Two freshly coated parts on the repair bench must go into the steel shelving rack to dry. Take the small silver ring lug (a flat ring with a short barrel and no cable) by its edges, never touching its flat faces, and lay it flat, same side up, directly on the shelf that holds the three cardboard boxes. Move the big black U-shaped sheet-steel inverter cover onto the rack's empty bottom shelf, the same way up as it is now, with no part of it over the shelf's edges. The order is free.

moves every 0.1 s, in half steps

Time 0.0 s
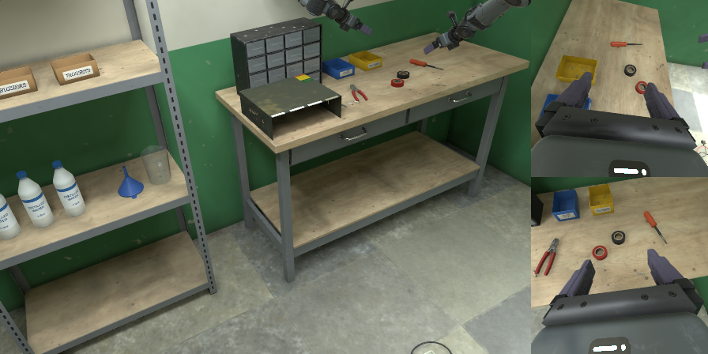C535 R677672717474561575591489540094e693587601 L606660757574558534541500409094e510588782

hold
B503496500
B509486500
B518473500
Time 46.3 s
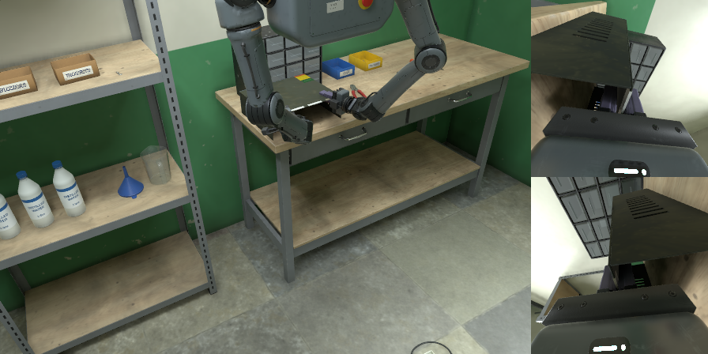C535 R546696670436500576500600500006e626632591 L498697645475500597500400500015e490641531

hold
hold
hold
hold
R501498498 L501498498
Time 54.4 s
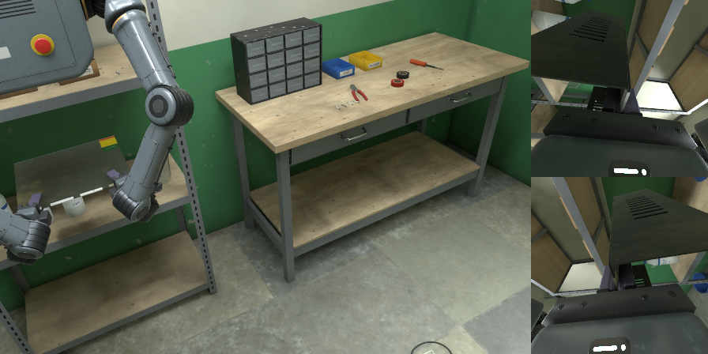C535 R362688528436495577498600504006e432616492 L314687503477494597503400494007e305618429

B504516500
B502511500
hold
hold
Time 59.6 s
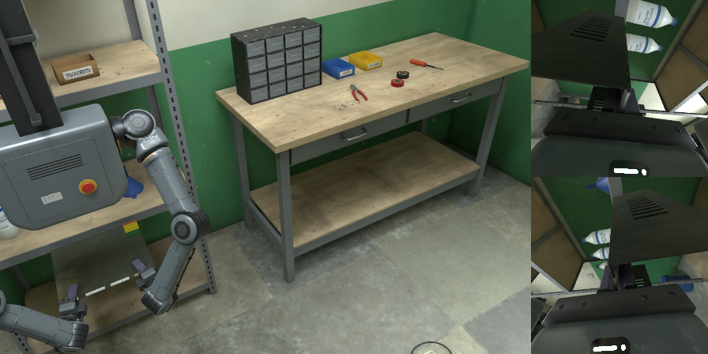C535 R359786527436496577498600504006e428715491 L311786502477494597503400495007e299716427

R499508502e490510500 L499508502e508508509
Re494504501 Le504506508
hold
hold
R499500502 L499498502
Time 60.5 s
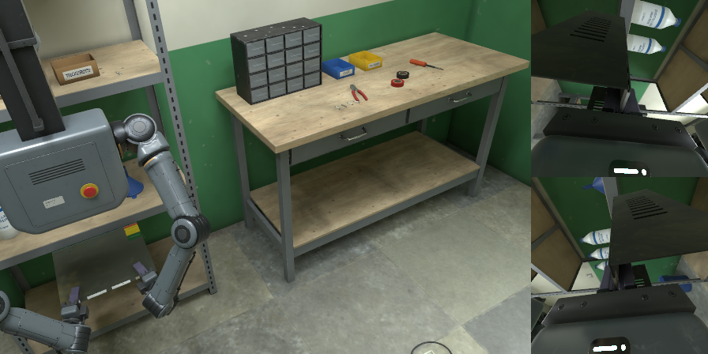C535 R359791527436496577498600504006e428720491 L311791502477494597503400495007e299721427

R499532502e494534501 L499532502e501534506
R499542502e494544501 L499540502e501544506
R499548502e492548501 L499548502e504550508
R499554502e486552499 L499554502e510552513
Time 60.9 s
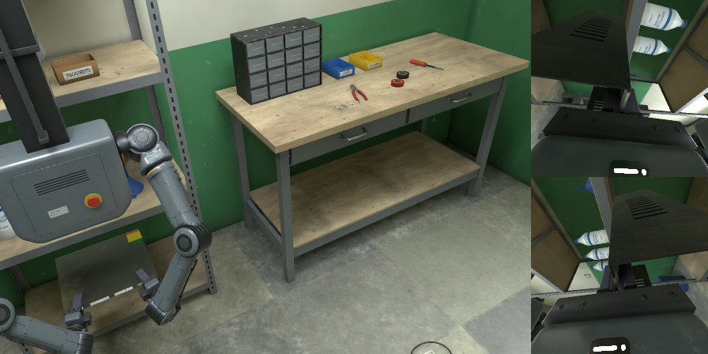C535 R359801527436496577498600504006e427729491 L311801502477494597503400495007e300730428

R500552500e486550499 L499552502e509550512
R500544500e494546501 L500544503e502546504
R500542500e497544500 L499542502e500546503
R500542500e499546502 L500540500e499546504
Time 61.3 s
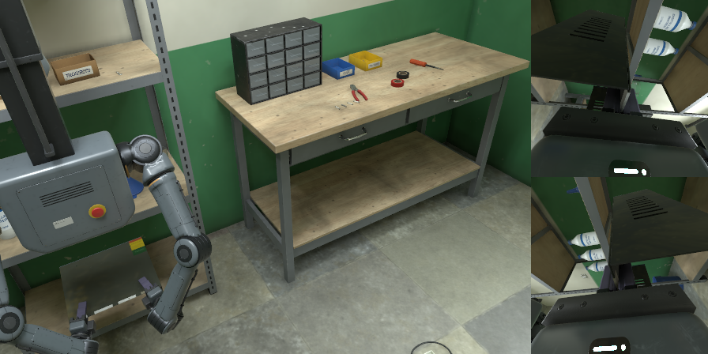C535 R359812527436496577498600504006e425740490 L311812502477494597503400495007e301741429

R499540502e500546503 L499540502e499548504
R499540502e500544503 L499540502e499546504
R499542502e497544500 L499540502e500546503
R500542500e497546500 L499540502e500546503
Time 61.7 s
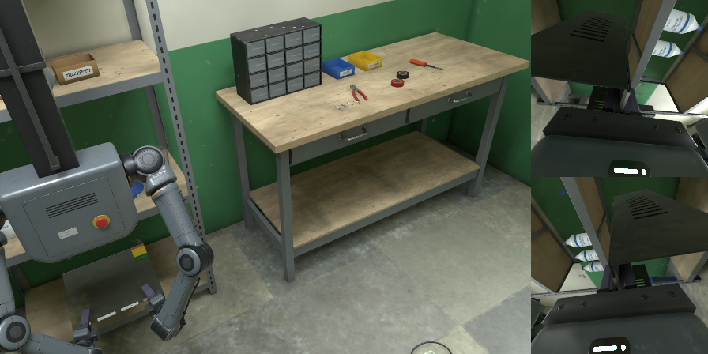C535 R359822527436496577498600504006e426749490 L311822502477494597503400495007e301751429

R500542500e499546502 L499540502e499546504
R499542502e499546502 L499542502e501548506
R500542503e499546502 L500542503e502548504
R500540503e499546502 L500540503e500546503
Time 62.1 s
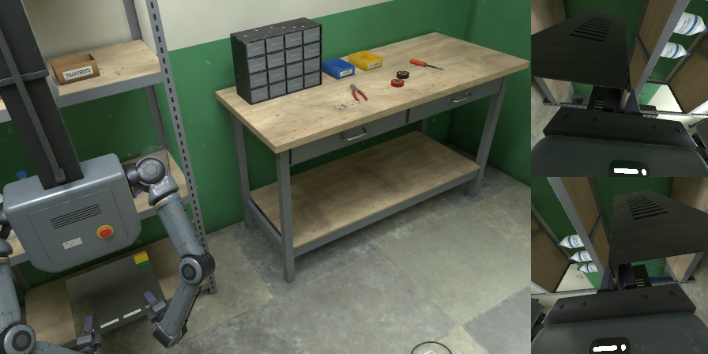C535 R359832527436496577498600504006e425760490 L311832502477494597503400495007e301761429

R500540500e499546502 L499540502e500546503
R500540500e499544502 L500540500e500546503
R500542500e497546500 L500542500e501546506
R499544502e496546502 L499542502e501548506
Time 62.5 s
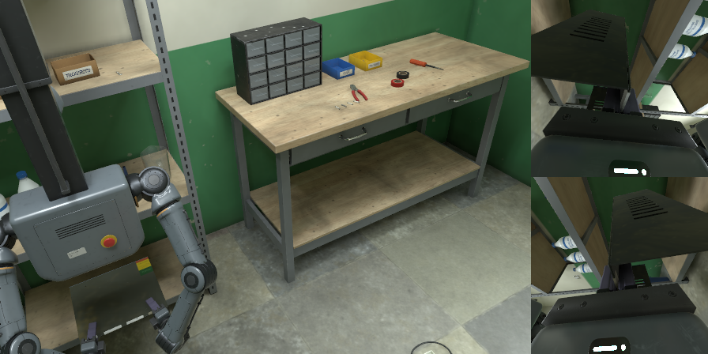C535 R359842527436496577498600504006e426769490 L311842502477494597503400495007e301771429

R499544502e496546502 L499542502e499548504
R499540502e499544502 L499540502e500546503
R499540502e499544502 L499540502e500546503
R500540500e499544502 L499540502e498546503
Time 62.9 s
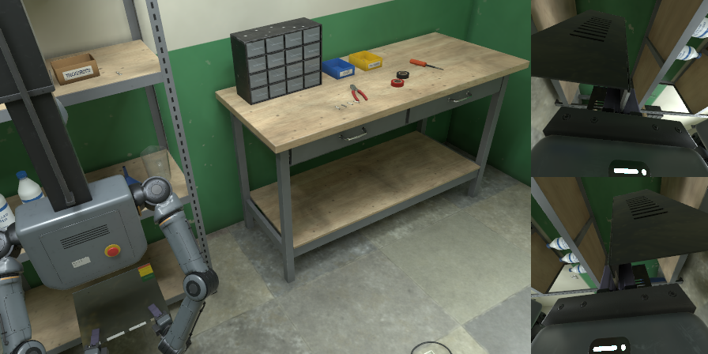C535 R359852527436496577498600504006e426780490 L311852502477494597503400495007e301781429

R500540500e499546502 L499540502e498546503
R499538502e500544503 L499538502e499546502
R499534502e508542503 L499532502e494544498
R500526503e510536503 L500526503e489538494
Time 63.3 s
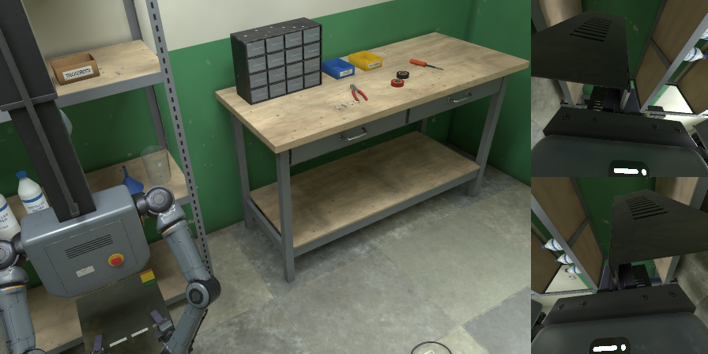C535 R359861527436496577498600504006e426789491 L311861502477494597503400495007e300790428

R502518501e500526503 L500518503e497526500
R500510500 L500508500e505512506
Le507504508
hold
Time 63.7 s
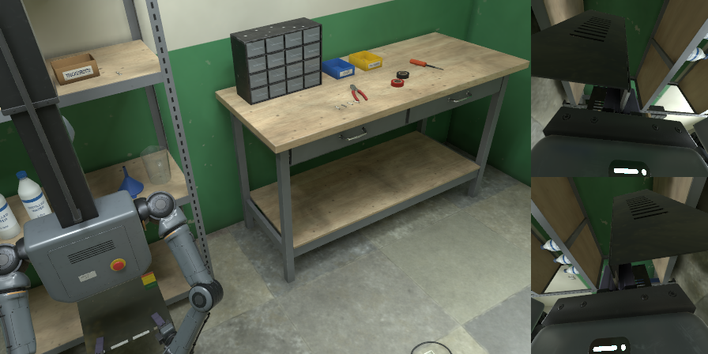C535 R359864527436495577498600504006e427793491 L311864502477494597503400495007e299794427

hold
R488502523 L488502523
R475504546 L475504546
R462506574 L462506574
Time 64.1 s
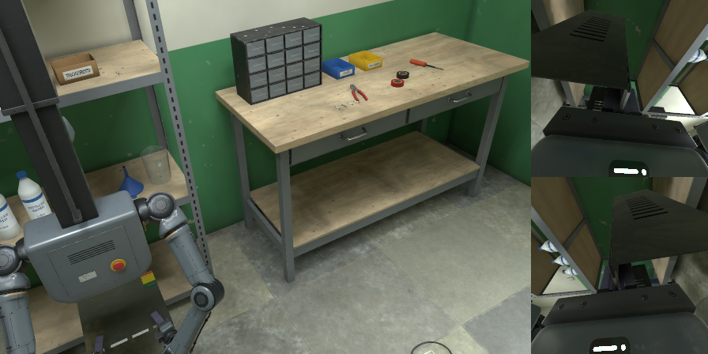C535 R357865531436496577498600504006e428795494 L309865506476494597503400495007e297796429

R453508590 L453508590
R447510598505498504500 L448510599
R448510596 L450510597
R450510593 L452510594
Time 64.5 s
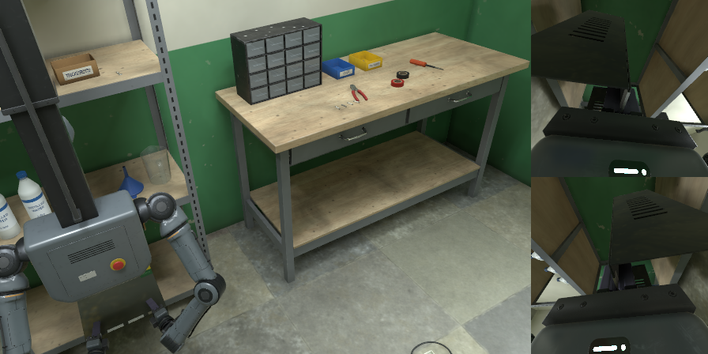C535 R346868551436495577498600504006e428802506 L298868526476493597503400494007e287803435

R450512593 L452510591
R450514593 L452514594
R451516596 L451516596
R449522594 L451522596
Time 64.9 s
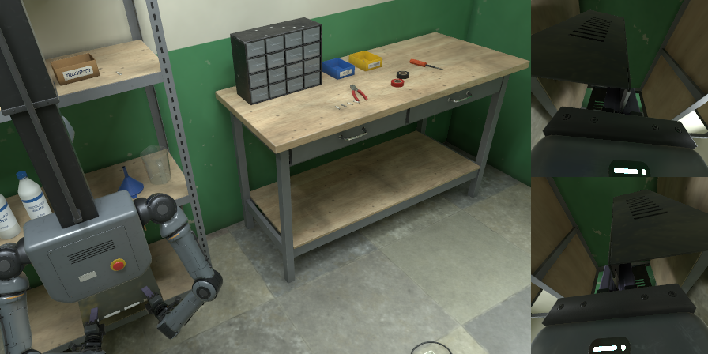C535 R336872572436495576498600504006e423809517 L288872546476494597503400494007e281810446

R449528594 L450528593
R452532591 L452532591503500502500
R453534590 L453534590
R453534590 L453534590e500516593
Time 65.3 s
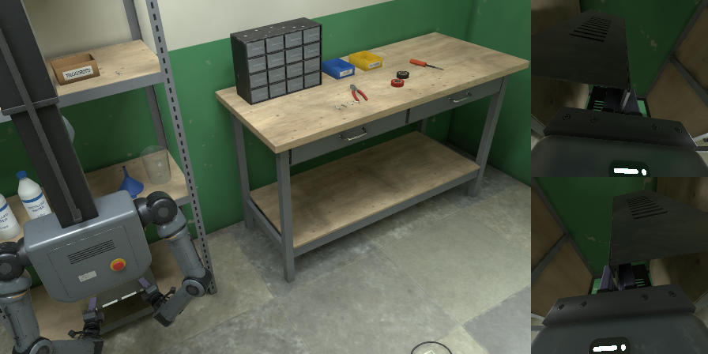C535 R325880592435495576498600504006e410816527 L278880567476494597503400494007e280816463

R453534590 L453534590e506512599
R456534585502500501500 L456534585e510508603
R461534576e413502550 L461534576502500501500e514500605
R474534555500500500500e416496542 L471534556500498500500e515494596
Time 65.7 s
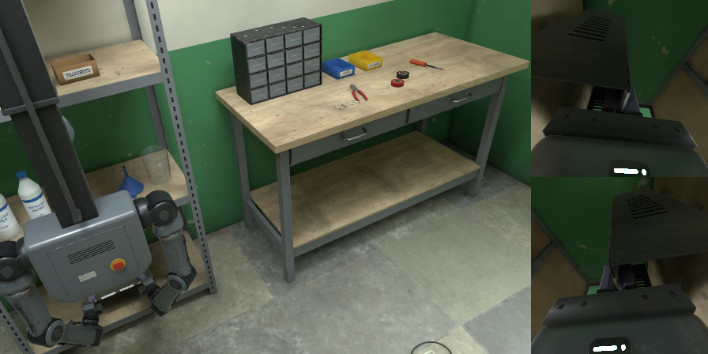C535 R316888610435496576498600504006e392819539 L268888585477495597503400495007e282819484

R484532535498502499500e425492536 L482532534500498500500e516490585
R492530517496502499500e441492528 L489528514498498499500e513490570
R496524505497502500500e453492520 L495522504498498499500e511490556
R500516500e465494514 L499514502500498500500e508494539
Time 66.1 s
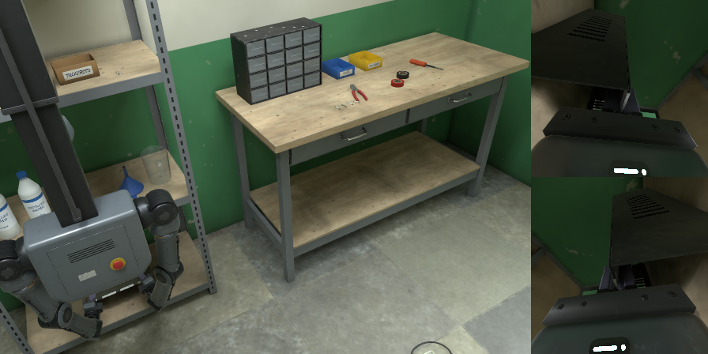C535 R313896615434500575500600500006e379817545 L266896590477499597501400499007e284817499

R500508503502502501500e476496509 L499506502502496501500e506496525
R498504503e488498503 L499502502e506498515
Re490500500 L500502500e506500512
Re493502500 Le504500511
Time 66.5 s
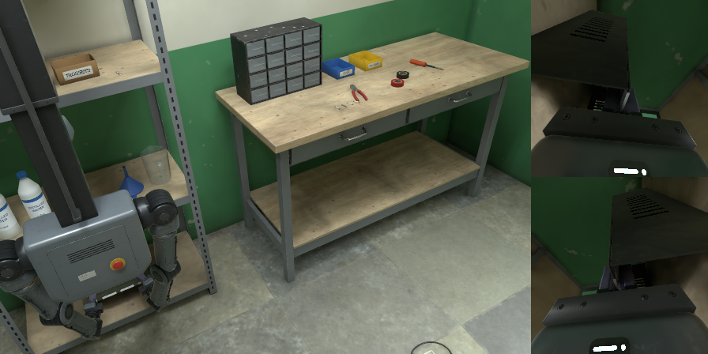C535 R313896615435500576500600500006e377817546 L266896590476500597500400500007e284817500

Re490500500 Le505500514
Re490500500 Le505498516
Re490500500 Le505498516
Re489498502 Le505498516
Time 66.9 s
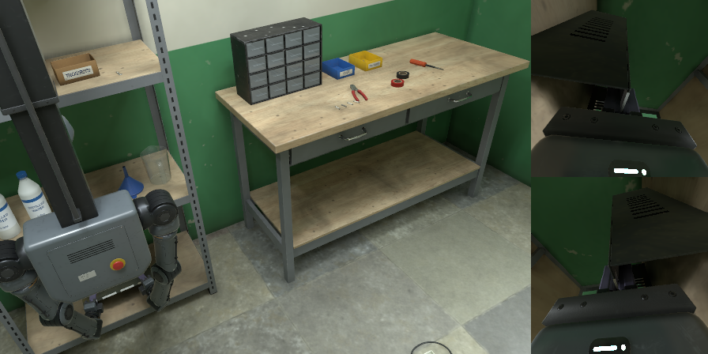C535 R313896615435500576500600500006e378817546 L266896590476500597500400500007e284817500

Re489498502 Le505498516
Re486498502 Le505496516
Re486498502 Le505496516
R500506500496502499540e486498502 L500504500498500499540e505496516
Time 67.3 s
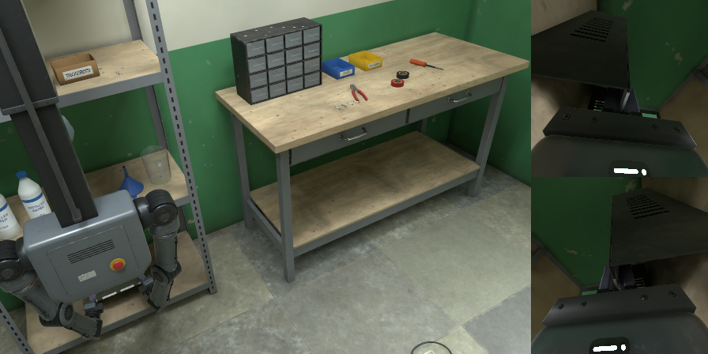C535 R313896615435500576500600500006e378817546 L266896590476500597500400500007e284817500

R500506500496502499540 L500504500498500499540e504496518
R499506502498502499540 L500504500500498500540e505496514
R499506502497502498540 L500502500500498500540e504498508
R500506500496502499540 L497498500500500500528e500498503
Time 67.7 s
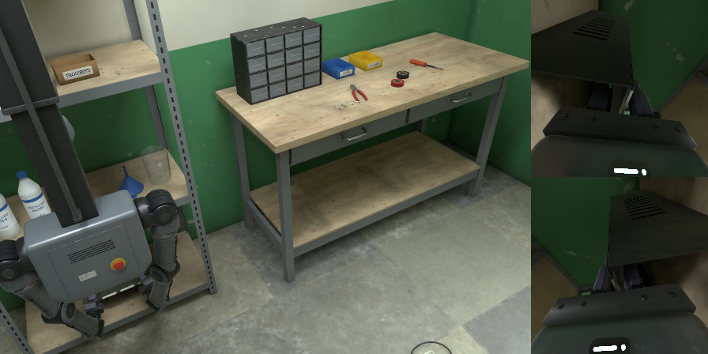C535 R313897616435502576501600499026e376817547 L266897591476500597499400500043e285817502

R498500499499500502531 Le500498500
R500500497500500500500 L498498499
hold
R504502498 L502500497
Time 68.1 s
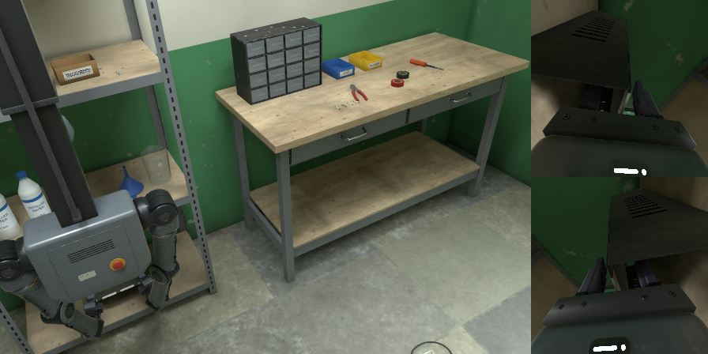C535 R313897615435501576500600499049e376817546 L266897590476501597500400501050e285817502

R513500490 L505500484
R521498478 L507498470
R533496462 L513498450500500503500
R541494448500498500507 L518494436502500501507
